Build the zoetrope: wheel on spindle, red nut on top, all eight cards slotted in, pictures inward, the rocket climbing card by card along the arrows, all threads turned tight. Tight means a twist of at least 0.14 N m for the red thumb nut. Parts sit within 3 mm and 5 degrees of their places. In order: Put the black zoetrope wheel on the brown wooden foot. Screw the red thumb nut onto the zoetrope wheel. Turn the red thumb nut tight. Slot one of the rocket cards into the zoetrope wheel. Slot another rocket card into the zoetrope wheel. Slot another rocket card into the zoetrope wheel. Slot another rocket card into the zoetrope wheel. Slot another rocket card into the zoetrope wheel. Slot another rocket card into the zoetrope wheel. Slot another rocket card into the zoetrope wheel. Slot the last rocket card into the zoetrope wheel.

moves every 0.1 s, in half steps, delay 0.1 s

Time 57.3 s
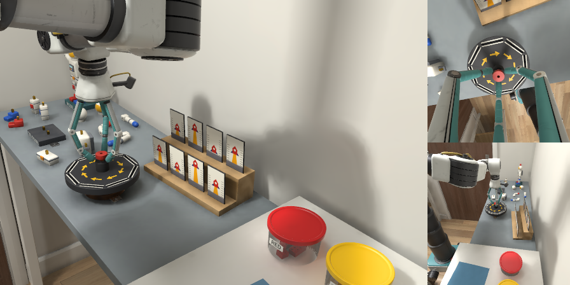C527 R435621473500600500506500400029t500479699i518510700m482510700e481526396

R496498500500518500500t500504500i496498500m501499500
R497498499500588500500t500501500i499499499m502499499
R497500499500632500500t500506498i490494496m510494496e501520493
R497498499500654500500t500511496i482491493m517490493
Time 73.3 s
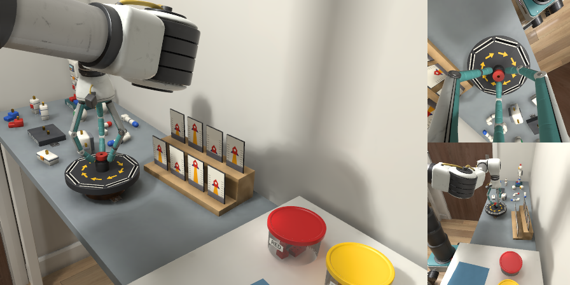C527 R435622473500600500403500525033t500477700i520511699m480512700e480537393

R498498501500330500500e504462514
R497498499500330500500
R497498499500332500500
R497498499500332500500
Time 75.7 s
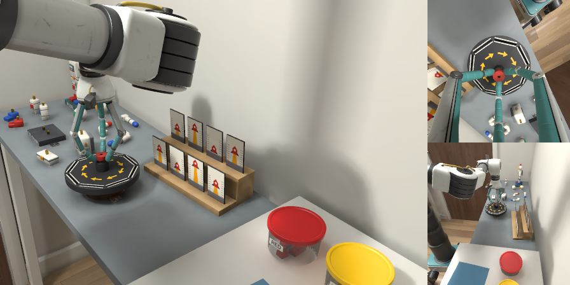C527 R435622473500600500412500548021t500483698i515509699m485508699e480537393

R496496500500642500500
R496496500500622500500
R496498500500584500500
R496496500500548500500
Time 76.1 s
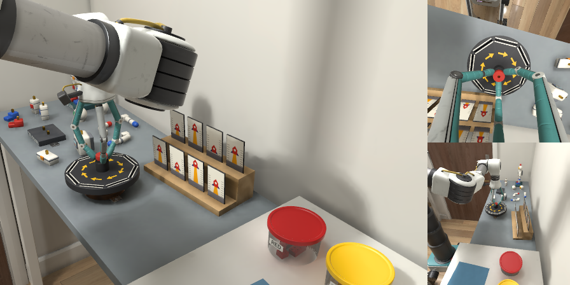C527 R435622473500600500467500594021t500483698i515509699m485508699e479542392

hold
hold
hold
Rm522488491
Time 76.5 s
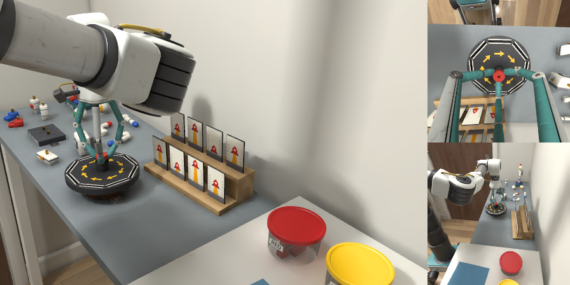C527 R435622473500600500481500598021t500483698i515510699m485508699e478544391

R496496500500504500500
R496496500500524500500
R496496500500550500500
R496496500500570500500e493514499
R496496500500580500500
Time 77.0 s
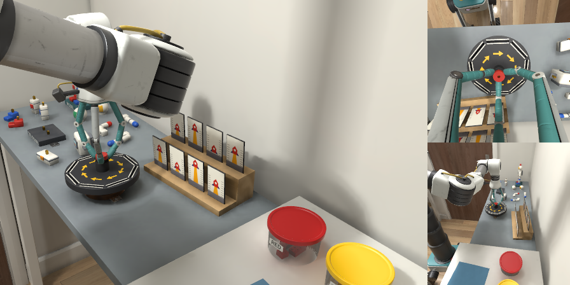C527 R435622473500600500490500600021t500483698i515509699m485508699e477545391

R496496500500582500500
R496496500500584500500
R496496500500584500500
R496496500500586500500
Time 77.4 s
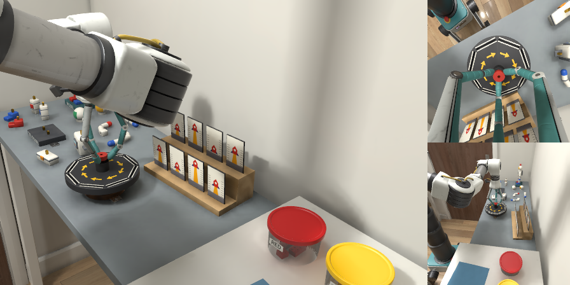C527 R435622473500600500532500595021t500483698i515509699m485508699e476548390

R496496502500586500500
R496496500500586500500e485522496
R495496503500586500500t500515495i476492491m519483491
R496496502499582498500
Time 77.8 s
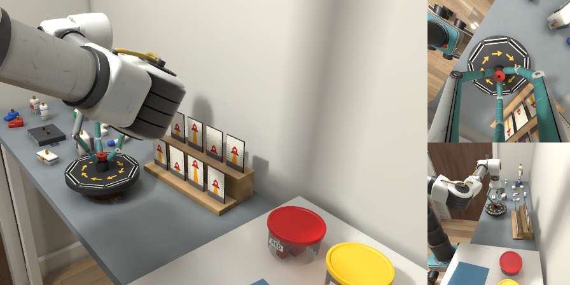C527 R435622473499600500570500571022t500483698i517506699m487511699e474552389

R496498502499568498500i474496491m516479491
R496498500500552500500i474497491m516478490
R497498499500540500500i474499491m515477490
R497496499500534500500m515476491
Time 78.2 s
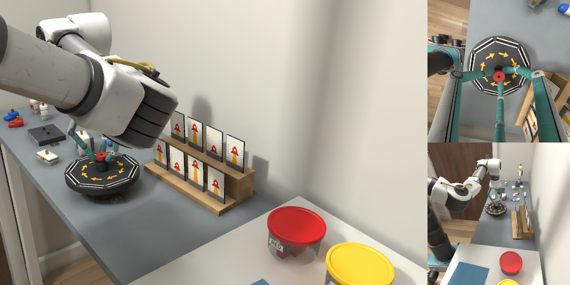C527 R435622473500600500592500540021t500483698i517505698m488513699e471556389

R497496499500530500500i473500492m514475491
R497498499500498500500
Ri472501491m514474490
hold
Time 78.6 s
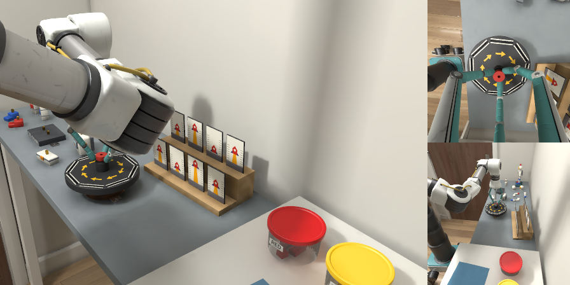C527 R435622473499600500596501527021t500483698i516506699m487511699e470557388

hold
hold
Rt500512496i481495493m515485493
Rt500505499i492498498m506494498
